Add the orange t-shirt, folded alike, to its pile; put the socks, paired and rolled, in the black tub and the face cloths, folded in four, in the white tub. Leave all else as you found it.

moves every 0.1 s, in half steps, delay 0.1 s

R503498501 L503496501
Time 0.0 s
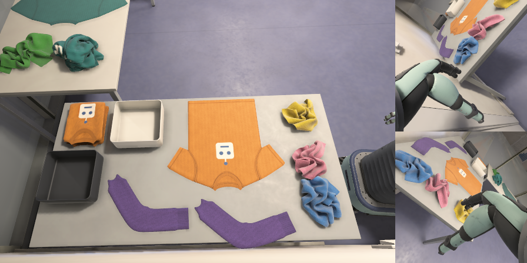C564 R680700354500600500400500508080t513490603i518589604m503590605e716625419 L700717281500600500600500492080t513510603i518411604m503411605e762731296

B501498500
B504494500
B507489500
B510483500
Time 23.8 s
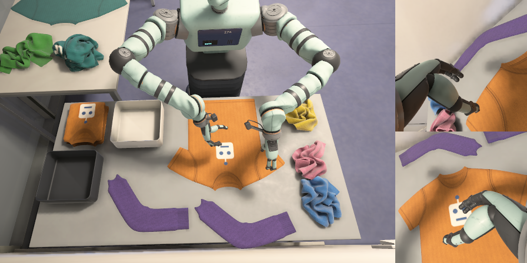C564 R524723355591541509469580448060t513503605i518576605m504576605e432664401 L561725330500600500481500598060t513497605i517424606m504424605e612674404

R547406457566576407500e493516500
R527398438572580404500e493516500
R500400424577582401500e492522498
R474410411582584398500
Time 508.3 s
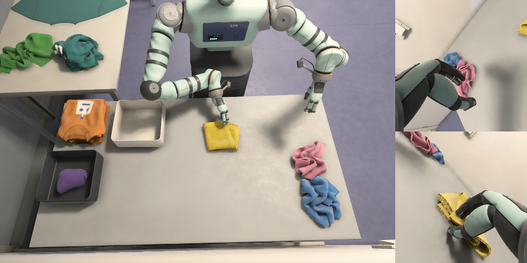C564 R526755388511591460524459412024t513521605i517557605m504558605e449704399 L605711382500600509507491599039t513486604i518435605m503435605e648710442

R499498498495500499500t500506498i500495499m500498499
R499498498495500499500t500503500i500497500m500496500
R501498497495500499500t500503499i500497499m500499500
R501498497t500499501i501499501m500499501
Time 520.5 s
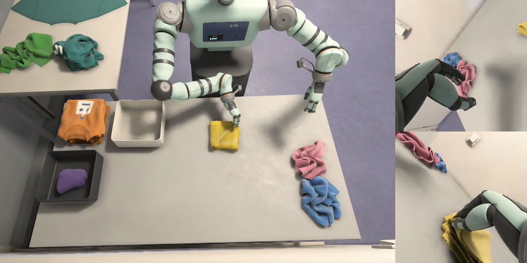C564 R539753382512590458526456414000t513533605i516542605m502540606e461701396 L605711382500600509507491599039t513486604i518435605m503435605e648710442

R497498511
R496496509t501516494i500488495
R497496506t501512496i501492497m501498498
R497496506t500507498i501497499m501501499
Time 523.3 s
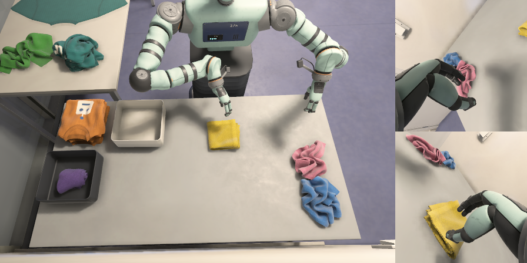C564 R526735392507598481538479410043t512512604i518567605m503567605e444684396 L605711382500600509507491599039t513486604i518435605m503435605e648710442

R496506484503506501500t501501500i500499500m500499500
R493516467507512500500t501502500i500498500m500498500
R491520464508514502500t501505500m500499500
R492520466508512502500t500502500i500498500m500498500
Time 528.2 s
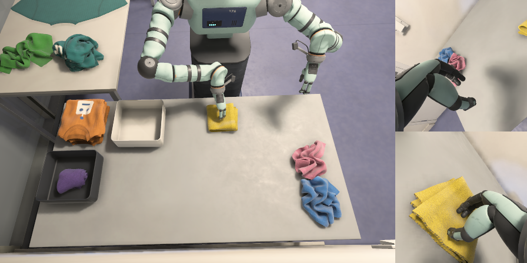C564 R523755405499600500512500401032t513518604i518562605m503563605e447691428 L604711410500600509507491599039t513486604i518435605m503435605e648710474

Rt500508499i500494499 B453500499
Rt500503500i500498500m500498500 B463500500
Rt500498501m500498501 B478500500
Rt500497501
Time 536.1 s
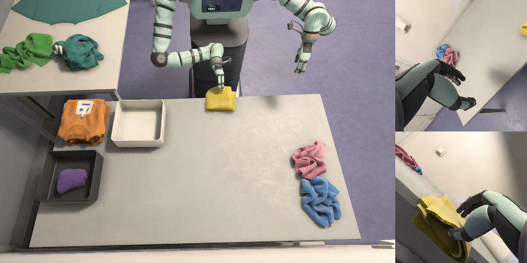C564 R524755434504570429504429430037t512515604i518564605m503565605e450730463 L604711430500600509508491599039t513486604i518435605m503435605e647710489

R499512498496500500500t500498500i500502500m500501500
R499516494496500500500t500493500i500507500m500507500
R499514494495500499500t500498500i500501500m500501500
R499514494495500499500t500493500i500506500m500507500
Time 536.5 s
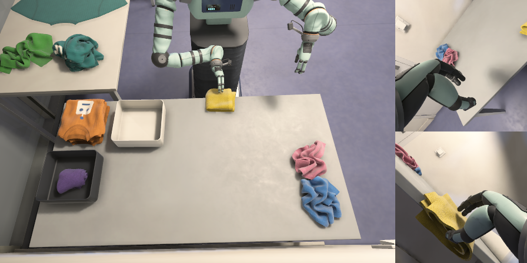C564 R524758433504567426504426433049t512509604i518570605m503570605e450731464 L604711429500600509508491599039t513486604i518435605m503435605e647710489

R499514494496500500500t500498500i500501500m500502500
R500514496496500500500t500493500i500507500m500507500
R499514494t500489500i500511500m500510500
R497508483497500499500t501485499i500515499m500515500
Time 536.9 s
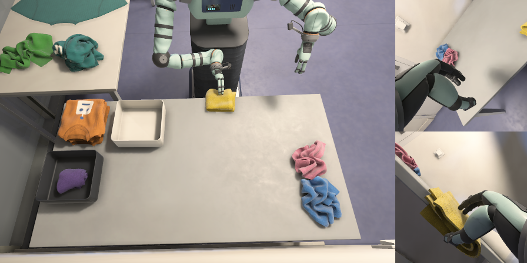C564 R524762432504565424504424436062t512502605i518577606m503577606e451732465 L604711430500600509508491599039t513486604i518435605m503435605e647710489

R498500473t501487498i500513498m501515499
R498496469i500508498
R499494470t500497499i500503499m500503499
R499494470t500499500
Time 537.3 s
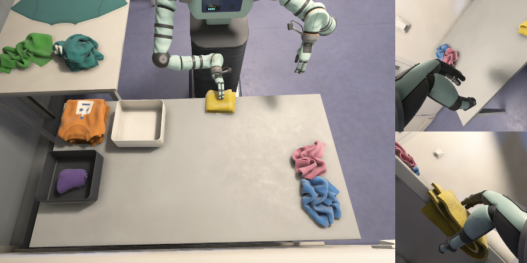C564 R524762426504564423503423436080t513490603i518589604m504591605e451730463 L604711429500600509508491599039t513486604i518435605m503435605e647710489

R500494472i500500501m500499501
R499496482
hold
hold
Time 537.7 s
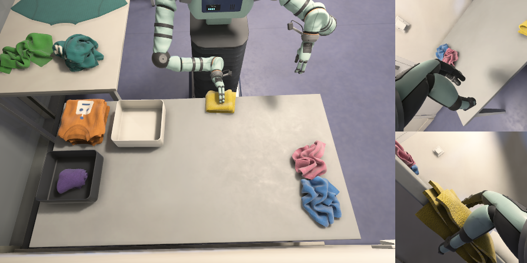C564 R524762421504564423504423436080t513490603i518590604m504590605e452727460 L604711429500600509508491599039t513486604i518435605m503435605e647710489

hold
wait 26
R498496513
R499496522
R498496524
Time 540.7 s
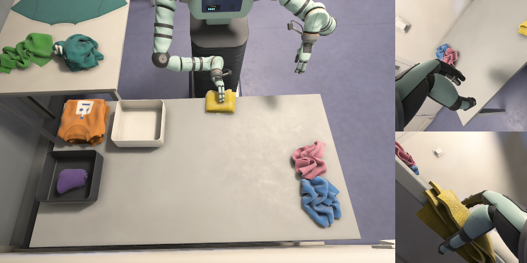C564 R524762423504564423503423436080t513490603i518589604m504590606e451728461 L604711429500600509508491599039t513486604i518435605m503435605e647710489

R497498523
R498502517
R500508512e505502501
R498512508
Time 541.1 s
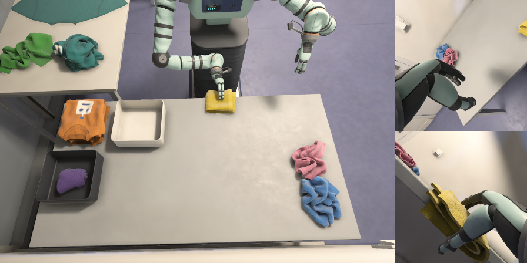C564 R524763426504564423503423436080t513490603i518589604m504590606e451730463 L604711430500600509508491599039t513486604i518435605m503435605e647710489

R497510506
R498506501
R499500494
R499498491
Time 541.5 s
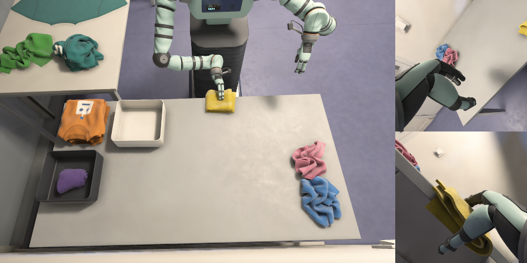C564 R524765426504564423503423436080t513490603i518589604m504590606e452731463 L604711430500600509508491599039t513486604i518435605m503435605e647710489

R499498489i500499500m500499499
R499498489
R497498490
R498496492m499499500
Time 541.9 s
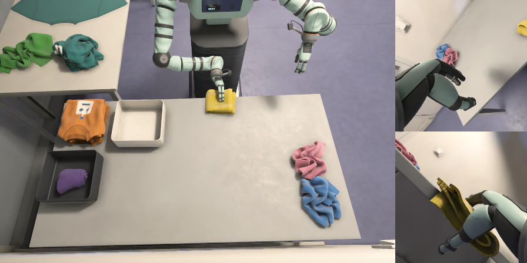C564 R524765424504564423503423436080t513490603i518589604m504590605e452730462 L604711430500600509508491599039t513486604i518435605m503435605e647710489

R499496491
R500490496
R498484501m500499501
R498480504
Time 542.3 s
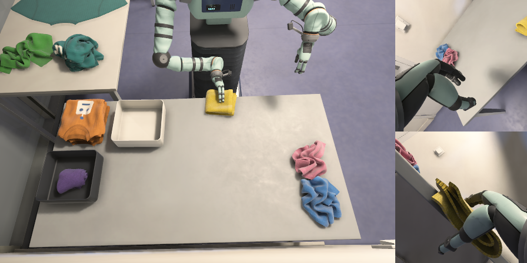C564 R524763423504564423504423436080t513490603i518589604m503589605e452729462 L604711429500600509508491599039t513486604i518435605m503435605e647710489

R499480505m501500500
R499486503e500492493
Rm500501500
hold
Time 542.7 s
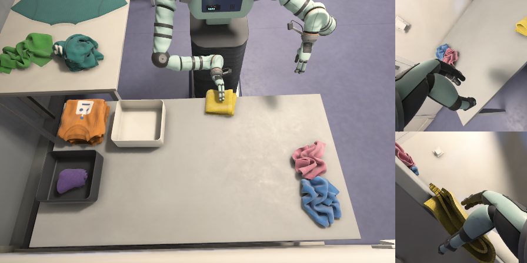C564 R524761423504564423504423436080t513490603i518589604m504589605e451728461 L604711430500600509508491599039t513486604i518435605m503435605e647710489

hold
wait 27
R498498508495500499500t500502501i500498501m500497500
R498498513488498500500t500505501i500495501
R498500513486498499500m500495500
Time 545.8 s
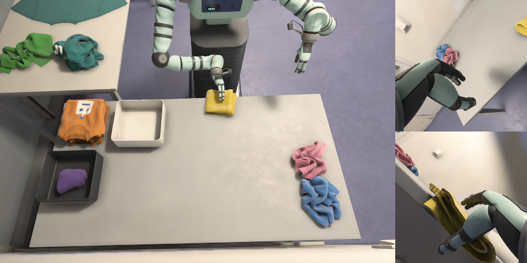C564 R524761424504562422503421438080t513490604i518588604m503588605e451729462 L604711429500600509508491599039t513486604i518435605m503435605e647710489

R498500513486498499500t500506501i500495501m500501500
R498500513487498498500t500511503i500494502m500499501
R498500513487498498500t500502500i500495500m500496500
R496500514486498499500t500501500m500496500e498514513
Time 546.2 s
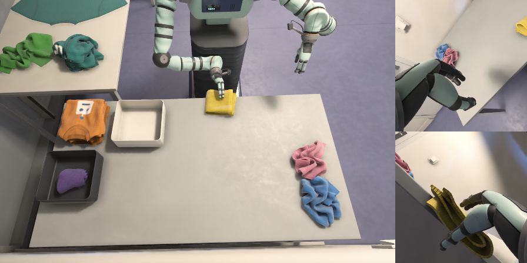C564 R524761426506555416504416446075t513497605i518582606m503587606e452731463 L604711430500600509508491599039t513486604i518435605m503435605e647710489

R498498513486498499500i500499499m500496499e497514515
R499498505488498500500t500500499i500500499m500496500e500510512
R498498497493498500500t500502499i500498500m500495500
R499498494493500500500t500503499i500498500m500495500
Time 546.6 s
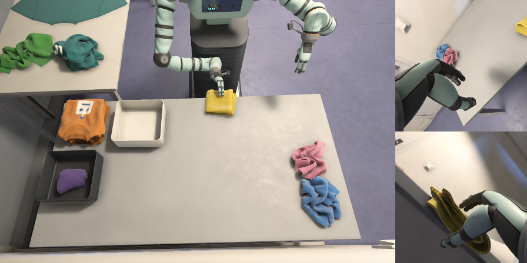C564 R524761428508546412504411454069t513498605i518578605m503582605e452733466 L604711430500600509508491599039t513486604i518435605m503435605e647710489

R499498494493500500500t500501500i500497500m500499500
R498498497493500500500t500508501i500493501m500497500
R498498497493500500500t500503500i500499500m500499500
R499498494495500499500t500508500i500497500m500497500
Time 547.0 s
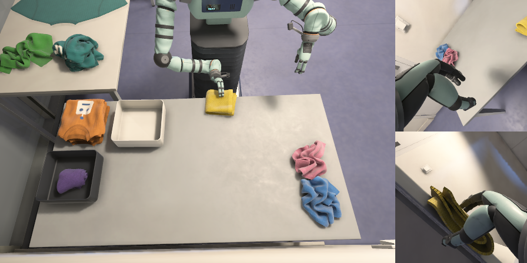C564 R524761426508541409504409460060t513503605i518573606m503577605e453734466 L604711429500600509508491599039t513486604i518435605m503435605e647710489

R499498494495500499500t500499500e500506507
R497494499t499500500i500499500m500499500
R498488504t500505500i500496500m500497500
R498484504502500499500t500501500i500498500m500498500
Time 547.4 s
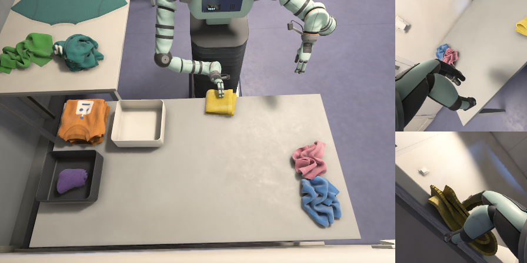C564 R524761425508538408503407462056t513505605i518572605m503575605e452734467 L604711429500600509508491599039t513486604i518435605m503435605e647710489

R499486503503500501500t500503500i500495500m500495500
R499486503t500503500i500497500m500495500
R498486504502500499500i500495500m500495500
R498486504502500499500m500495500
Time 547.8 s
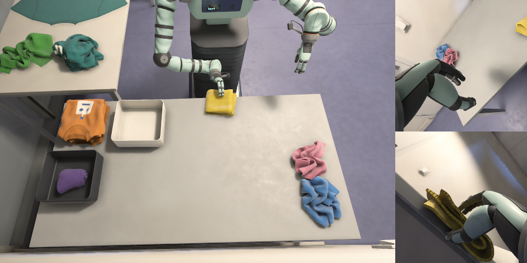C564 R524758425508539408504408461047t513509605i518568605m504570605e451734467 L604711429500600509508491599039t513486604i518435605m503435605e647710489

R498486501t500503500m500495500
R498490501500500500500t500500499m500499500
Rt500506499i500495499m500498499
Rt500501500i500499500m500499500
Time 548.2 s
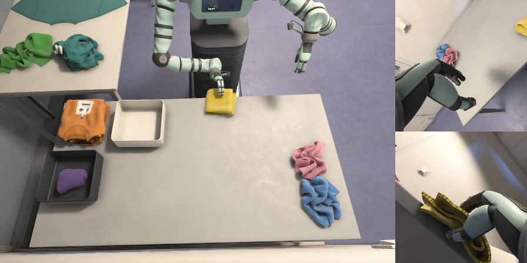C564 R524756425508540409504408460040t513512604i518564605m504566605e450733466 L604711429500600509508491599039t513486604i518435605m503435605e647710489

Rt500504500i500497500m500498500
Rt500500501i500502500m500500501
R498494501502500499500m500499500
R498490501503500501500
R499486503503500501500t500501500
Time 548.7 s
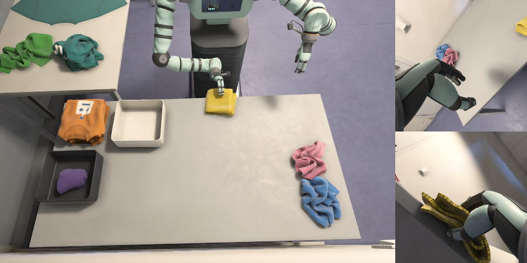C564 R524756425508541409503409459038t513514605i518563605m504565606e450733466 L604711429500600509508491599039t513486604i518435605m503435605e647710489

R499486503503500501500
R498486501503500501500
R498486501502500499500
R498488501502500499500i500499500m500499500
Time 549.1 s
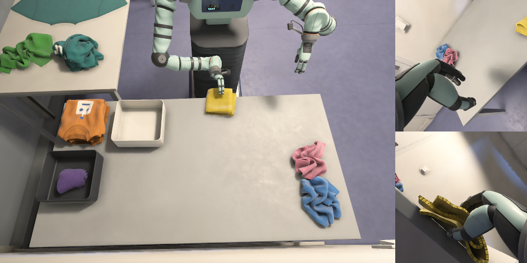C564 R524754425508543410504410457037t513514605i518564605m504564605e449732465 L604711430500600509508491599039t513486604i518435605m503435605e647710489

R498492497503500501500t500502499i500500501
R498494492503500501500t500503499
R498496492503500501500t500508499i500496500m500498500
R498496492504500500500t500501500i500498500m500499500
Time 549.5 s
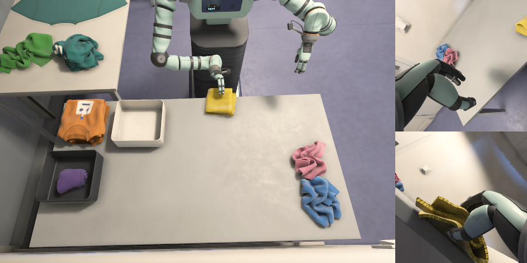C564 R524753424508545411504411455035t513517604i518564606m504563605e449731464 L604711429500600509508491599039t513486604i518435605m503435605e647710489

R499496494t500506499i500494499m500497499e503490489
R500498496t499500500i500497500m500498500
R500500500t500503500i500497500
R498502504t500507499i500495499m500498500
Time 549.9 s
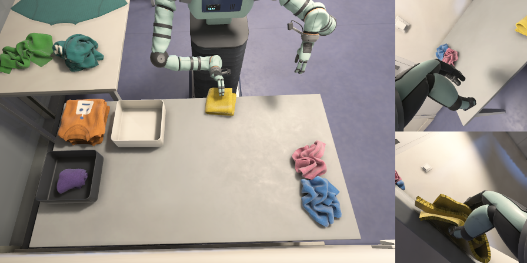C564 R524753423508547412504412454027t513521604i518559605m504561605e449729463 L604711429500600509508491599039t513486604i518435605m503435605e647710489

R498502504t500502500i500497500m500496500
R498502504t500502500i500496500m500495500
R498502504t500500501
Rt500502500m500499500
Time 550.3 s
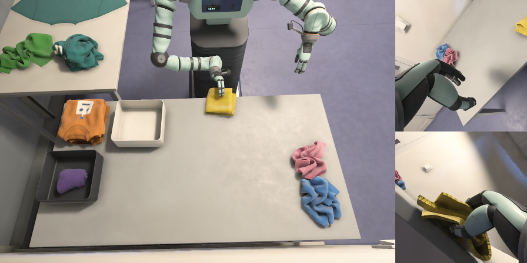C564 R524754423508547412504412454020t513524604i518555605m504557605e449730464 L604711430500600509508491599039t513486604i518435605m503435605e647710489

Rt501510498i500494498m500498499
Rt501517494i500489496m500495498
Rt501517494i499489496m500494498
R498498501
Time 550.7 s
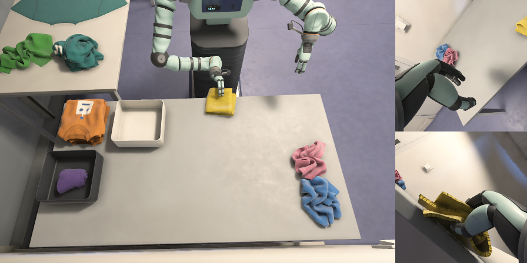C564 R524754423508547412504412454009t513530603i518551604m504554604e449730464 L604711429500600509508491599039t513486604i518435605m503435605e647710489

Rt501512496
R499498503i500491498
Rt501513496
Rm500497499
Rt501514495i500490497m500496499
Rm500495499
Rt501515494i499489496
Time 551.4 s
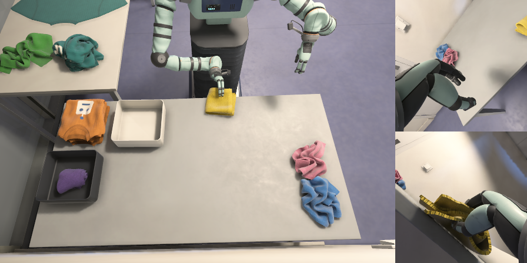C564 R524754423508547412504412454007t513530603i517550605m503551604e449730464 L604711429500600509508491599039t513486604i518435605m503435605e647710489

Ri499489496
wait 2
R497490499505500501500m500496499
R497480495512500500500
R498474492512500500500
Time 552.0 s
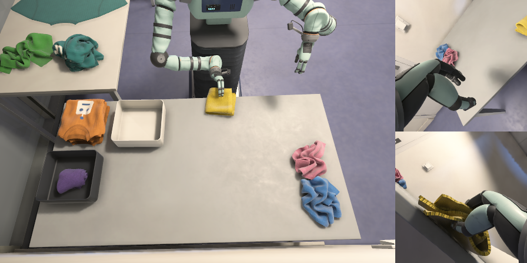C564 R524753423508549413505413451007t513530603i517550605m503551604e449730464 L604711429500600509508491599039t513486604i518435605m503435605e647710489

R498472492512500500500
R497472490513500502500
R497470490513500502500i500489496
R496468489514500501500e492476482
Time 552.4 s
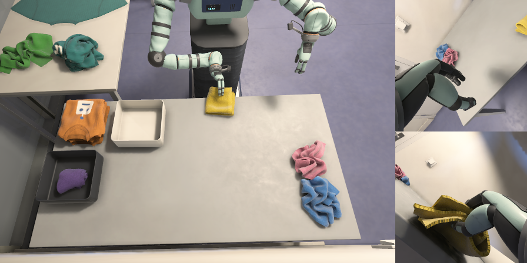C564 R524747420507558419505419442007t513530603i517549605m503551604e446726461 L604711429500600509508491599039t513486604i518435605m503435605e647710489

R494466485517500502500m500496499e491472480
R496462484520500502500t501516494e490472483
R495460482522500501500e491472484
R494460481519500501500e491470484
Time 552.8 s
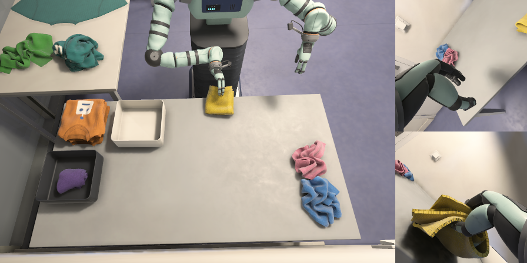C564 R523741417506568427506427432007t513530604i518549605m503550604e445721458 L604711429500600509508491599039t513486604i518435605m503435605e647710489

R494460481519500501500t501517494i499489496m501496498e493470483
R494460481520500502500e493468483
R491460480520500502500e494468485
R491458480520500502500m500496499e494468485
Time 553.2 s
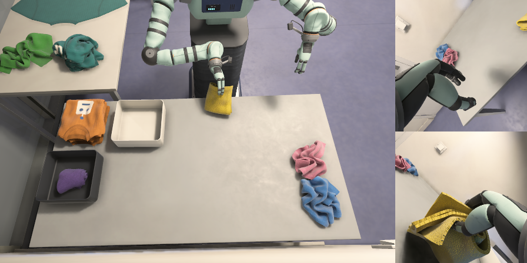C564 R522732412505580440507440421007t513530604i517549605m504550604e442713454 L604711429500600509508491599039t513486604i518435605m503435605e647710489

R490460483520500502500e495470487
R489462485519500501500e495470487
R488462486516502500500e493470488
R485462486514502501500i500489496
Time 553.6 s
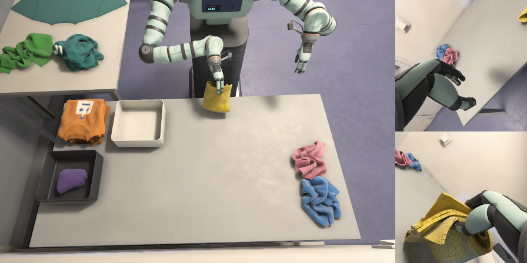C564 R519725409504587452507452413007t513529604i517549605m504550604e441707451 L604711429500600509508491599039t513486604i518435605m503435605e647710489

R482464485515500503500
R479464484517502502500t501518493
R478464485517502502500t501518493m500495498
R476464486516500500500
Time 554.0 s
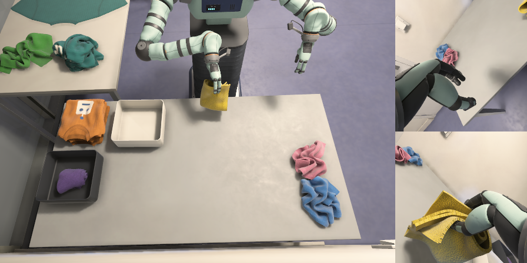C564 R516719406503592462507462408007t514529604i518548605m504550604e440702449 L604711429500600509508491599039t513486604i518435605m503435605e647710489

R474464487516500500500
R472464488515502503500
R473468490514502501500
R485478495509500499500
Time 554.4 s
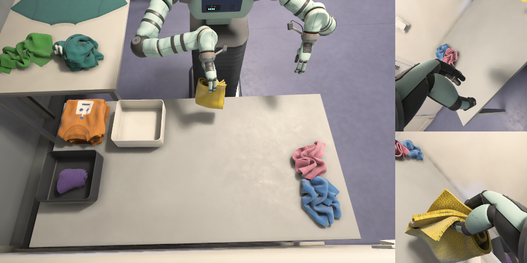C564 R510711402502597474507474404007t514529604i518548604m503549604e436694449 L604711429500600509508491599039t513486604i518435605m503435605e647710489

hold
hold
hold
hold
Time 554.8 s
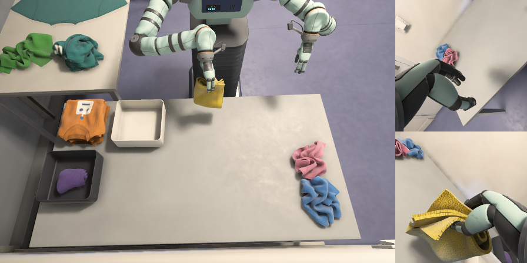C564 R510710402502597476507475403007t514529604i518548604m503549604e436693449 L604711429500600509508491599039t513486604i518435605m503435605e647710489

hold
hold
hold
hold
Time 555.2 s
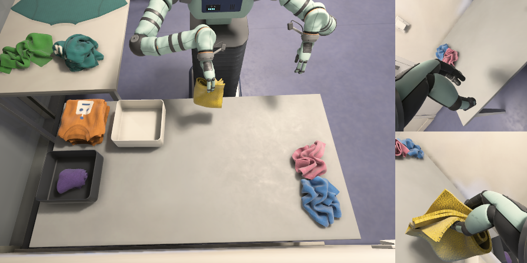C564 R510710402502597475507475403007t514529604i518548604m503549604e436693449 L604711429500600509508491599039t513486604i518435605m503435605e647710489

hold
hold
hold
hold
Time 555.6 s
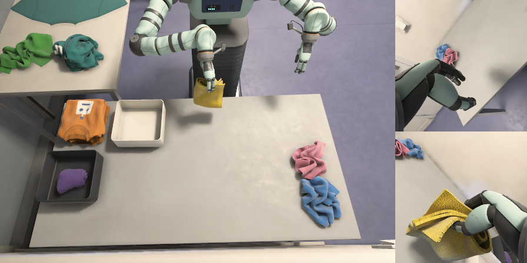C564 R510710402502597475507475403007t514529604i518548604m503549604e436693449 L604711429500600509508491599039t513486604i518435605m503435605e647710489

hold
hold
hold
hold
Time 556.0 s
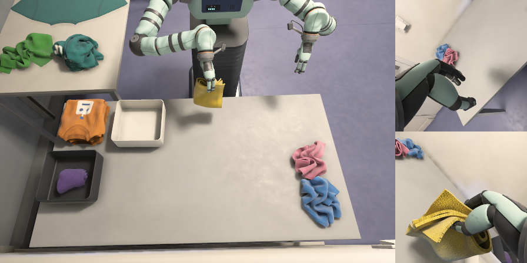C564 R510710402502597475507475403007t514529604i518548604m503549604e436693449 L604711429500600509508491599039t513486604i518435605m503435605e647710489

hold
hold
hold
hold
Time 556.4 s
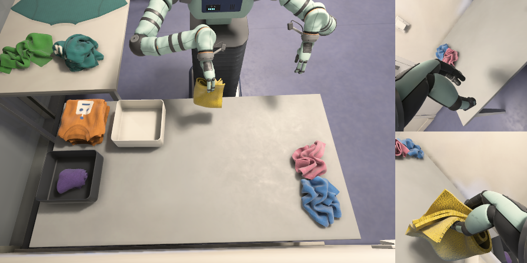C564 R510710402502597475507475403007t514529604i518548604m503549604e436693449 L604711429500600509508491599039t513486604i518435605m503435605e647710489

hold
hold
R475480493505500501500
R454464487510502501500
